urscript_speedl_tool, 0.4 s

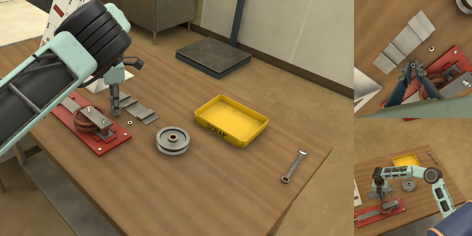R -167 594 764, 0 100 0, 31 0 -95, 12. Base. Camera 619, 4 63 77, 100 -6 0

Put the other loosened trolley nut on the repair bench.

speedl(in_tool([0.000, 0.000, 0.003, 0.00, 0.00, 0.00]), a=5)
rq_move(207)
set_base([0.000, 0.000, 0.000])
